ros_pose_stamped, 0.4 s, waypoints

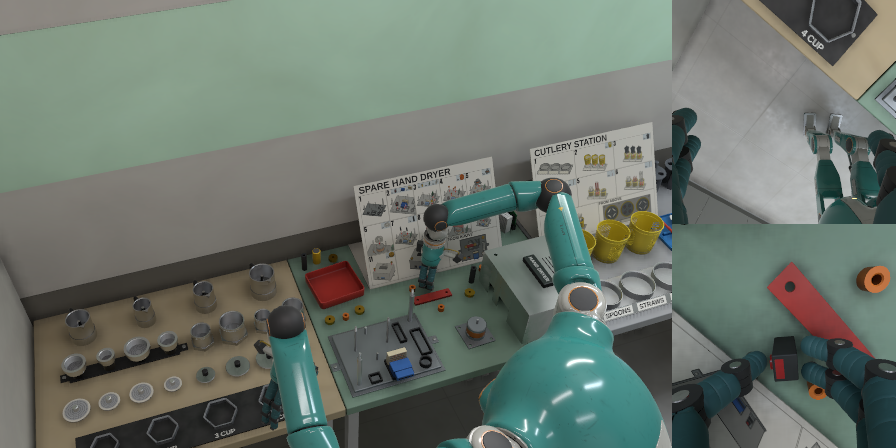R 497 -293 892, 0 0 -100, -23 97 0, 26, tips 0 -22 146, 12 21 146, -12 21 147. L 484 328 1085, 0 0 -100, 0 -100 0, 126, tips 0 75 145, 12 -74 147, -12 -74 147. Base. Camera -95 947 2346, 44 -59 -68, -81 -59 -1
right_pose: {position: {x: 0.4972, y: -0.2931, z: 0.8917}, orientation: {x: -0.118, y: 0.993, z: 0.001, w: 0.000}}
right_gripper: {position: 0.0257}
right_thumb: {thumb_x: 0.0000, thumb_y: -0.0219, thumb_z: 0.1457}
right_index: {index_x: 0.0115, index_y: 0.0208, index_z: 0.1464}
right_middle: {middle_x: -0.0115, middle_y: 0.0210, middle_z: 0.1469}
left_pose: {position: {x: 0.4844, y: 0.3278, z: 1.0853}, orientation: {x: 1.000, y: 0.000, z: 0.000, w: 0.000}}
left_gripper: {position: 0.1261}
left_thumb: {thumb_x: 0.0000, thumb_y: 0.0751, thumb_z: 0.1454}
left_index: {index_x: 0.0115, index_y: -0.0740, index_z: 0.1466}
left_middle: {middle_x: -0.0115, middle_y: -0.0740, middle_z: 0.1466}
base: {forward: 0.0000, left: 0.0000, turn_left: 0.000}

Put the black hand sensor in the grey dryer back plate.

right_pose: {position: {x: 0.4971, y: -0.2931, z: 0.8918}, orientation: {x: -0.118, y: 0.993, z: 0.001, w: 0.000}}
right_gripper: {position: 0.0028}
right_thumb: {thumb_x: 0.0000, thumb_y: -0.0175, thumb_z: 0.1458}
right_index: {index_x: 0.0115, index_y: 0.0126, index_z: 0.1465}
right_middle: {middle_x: -0.0115, middle_y: 0.0163, middle_z: 0.1470}
